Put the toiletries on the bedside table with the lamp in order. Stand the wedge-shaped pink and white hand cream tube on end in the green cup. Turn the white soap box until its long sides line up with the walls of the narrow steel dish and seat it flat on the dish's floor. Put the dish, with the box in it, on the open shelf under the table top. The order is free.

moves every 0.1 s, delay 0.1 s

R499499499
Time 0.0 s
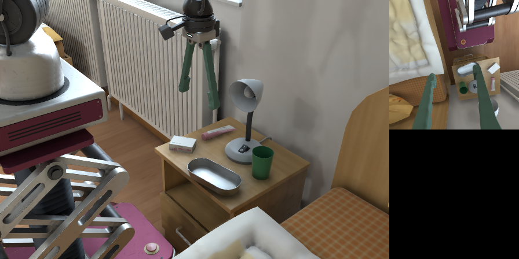C532 R499607451499600499439500579096e454464446

R499502503500499500500
R498506508501498499500
R496513517502496498500
R494519526502494497500
R493526536503491497500
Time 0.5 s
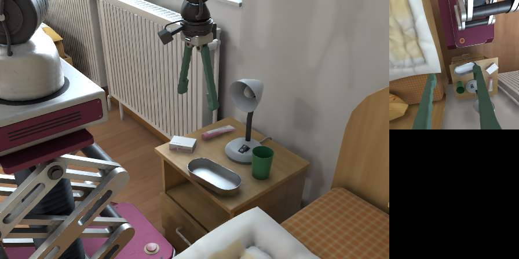C532 R498611457501600501435500576096e456465448

R493531543504490497500
R492532544504490497500
R492531543503490497500
R492531543504490497500
R492530542504490497500
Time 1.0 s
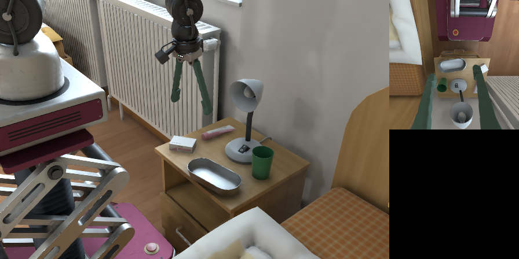C532 R494628480506600507422500562096e468475460

R492530542504490497500
R492531544504490497500
R492532544504491498500
R492532544504491498500
R491533546505490498500
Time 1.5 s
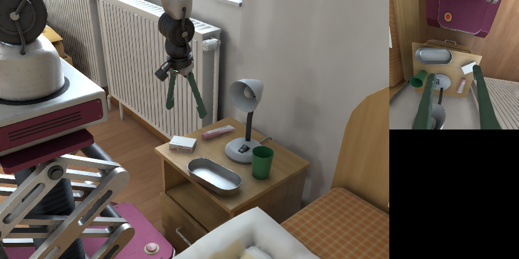C532 R491646504508599515412500547096e477492478

R491534548505489498500
R491532546504490498500
R492529542504492498500
R494521531503494498500
R496513519502496499500
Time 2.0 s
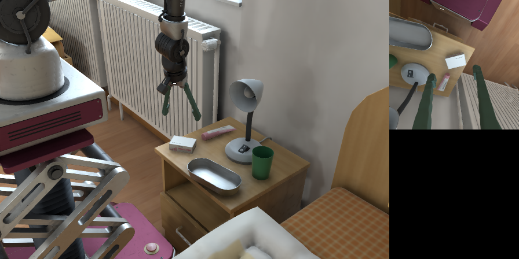C532 R486664529507597523405500531096e480511496

R497506510502497499500
R499502503
hold
hold
hold
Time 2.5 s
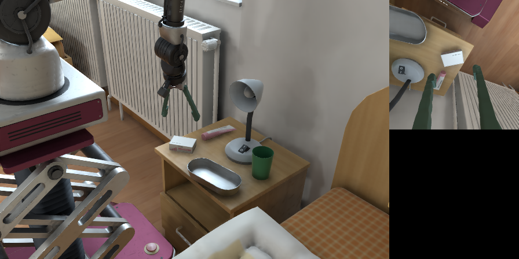C532 R486667533507597525404500527096e479516499

hold
hold
R498498499
hold
hold
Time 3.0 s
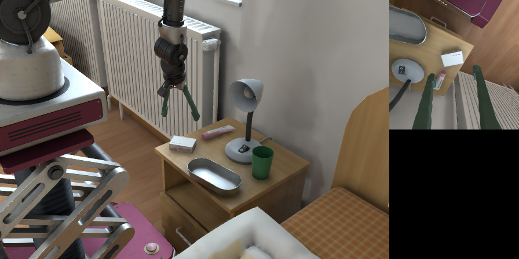C532 R486666533507597525404500527096e479515499

hold
R499502499
R499508499e504517500
R499516499e504525500
R499523499e504531501
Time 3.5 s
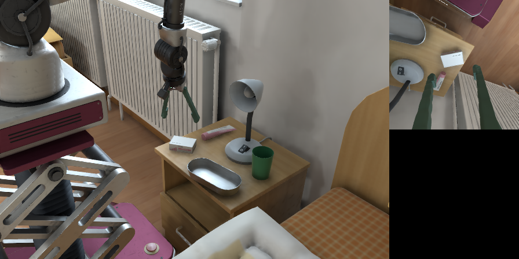C532 R486669532507597525404500527096e480517499

R500523500e503531502
R499522499e502530502
R499519500e502528501
R499517500e502526501
R500518499e502526502
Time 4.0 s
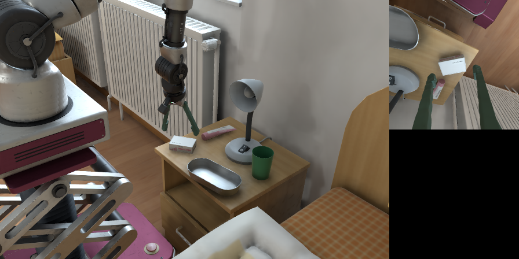C532 R486682533507597525404500527096e480530499

R500517499e502525502
R499513500e501522501
R499506500e500515500
hold
hold
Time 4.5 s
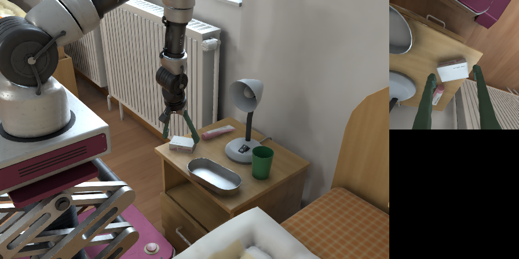C532 R486689533508597525404500527096e480538499

hold
hold
R500503500
R501506502
R502510504
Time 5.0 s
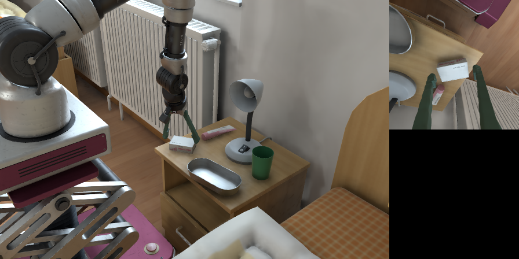C532 R486689533507597525404500527096e480538499

R502513505
R501513504
R500512503500501500487
R500507502
R500503500
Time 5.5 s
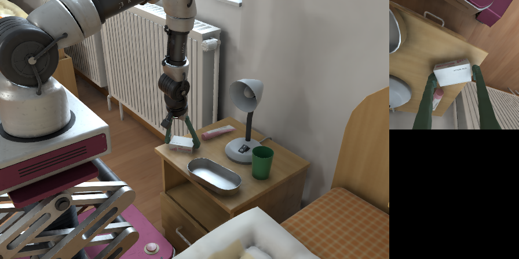C532 R487696535507597525404500528088e481545501

R500502500
hold
R500501500500500500494
hold
hold
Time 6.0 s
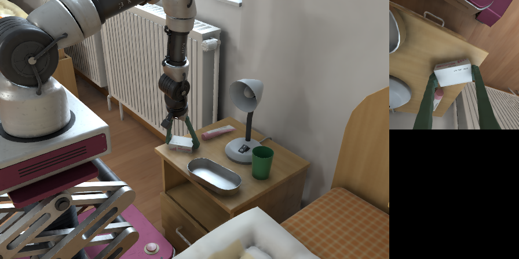C532 R487696535507597524404500528087e481545502

R500498500
R500494499
R502487496
R504481491500502500500
R508479483500504500500
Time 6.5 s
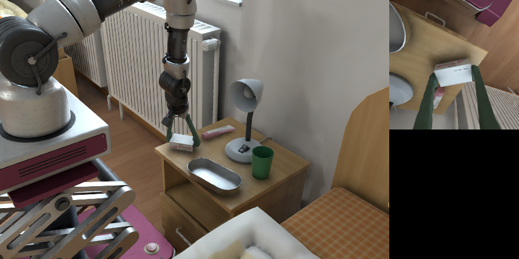C532 R488692534507597525404500528087e481543501

R512480475500506500500
R517483467500508500500
R521485462500510500500
R522487461500510500500
R521488462500509500500
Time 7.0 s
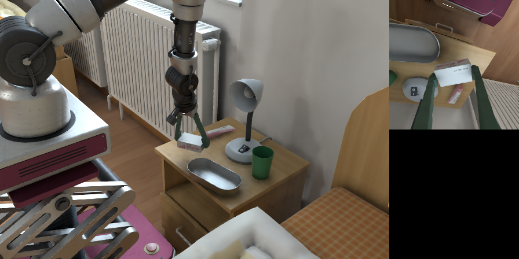C532 R497683518511597523409500542087e485533487

R520491461500510500500
R521493459500510500500
R521498459500510500500
R519502461500509500500
R518506465500509499500
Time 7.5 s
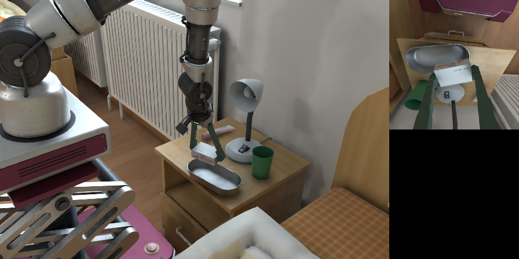C532 R508680497515597521418500558087e491529468

R516508469500508499500
R511507478499505500500
R506504486499503500500
R502501494
R500500498
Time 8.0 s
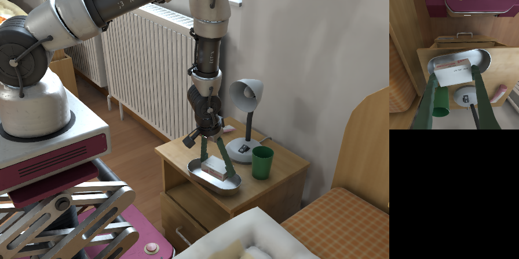C532 R515684485517597519425500566087e495533457

hold
hold
R499503499501501500500
R499508500
R499515500500501500500
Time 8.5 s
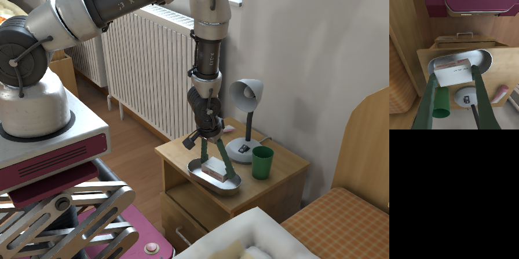C532 R515685485517597519426500567087e496534457

R499520500
R499519499500501499500
R499514499
R499509499
R500505499500500500500
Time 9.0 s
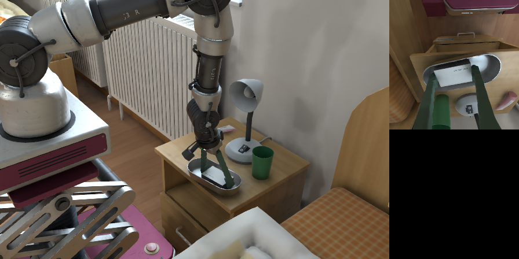C532 R515695485518597519426500568087e499543458

hold
R499501500
hold
hold
R499499500
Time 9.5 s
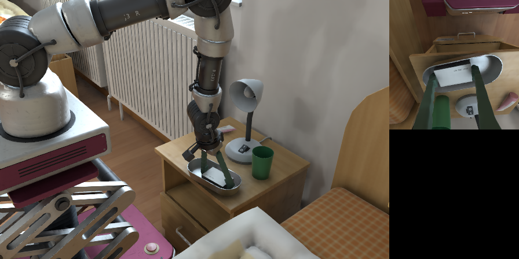C532 R515695485518597519426500568087e499544459

hold
hold
hold
R499499499500500500510
R499499499500500500507
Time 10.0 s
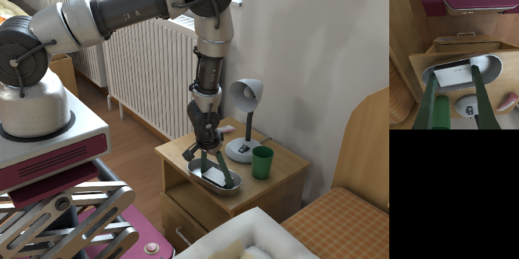C532 R515695485518597519426500568089e499544459

hold
hold
hold
hold
R500498499
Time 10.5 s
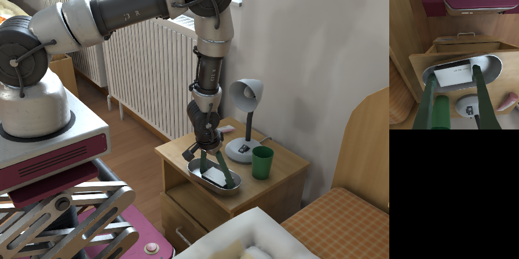C532 R515695485518597519426500568095e499544459

R499495500
R499488502
R499481506501500499500
R499478514502501498500
R498477524503502497500
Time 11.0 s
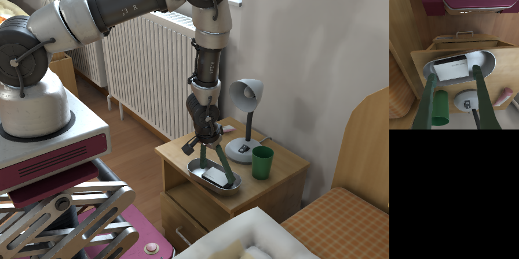C532 R515689487519596520427500568095e498539459

R497480535504503496500
R498484544506503495500
R498490548506503494500
R498493549506503494461
R497497552506503494500
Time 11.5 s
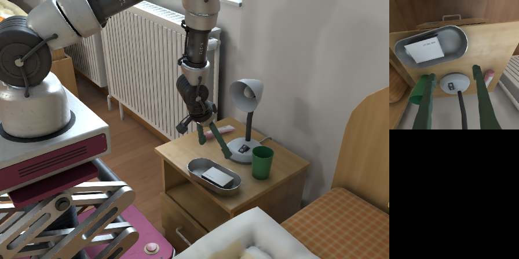C532 R514681509528592527430500572095e492533471

R497501553507504493500
R497506552507504493500
R497509548506503493500
R498511546505503493500e492533535
R499514543505503493500e492535532
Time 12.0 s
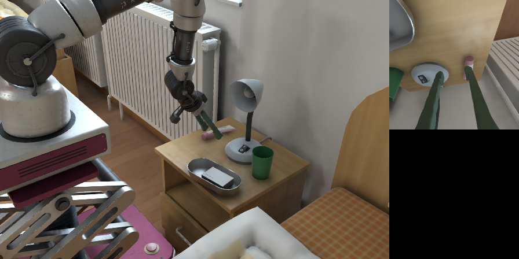C532 R513684537541584535435500576056e486541491

R499516535505503495500
R499515526504502496500
R499511514
R499507505
hold
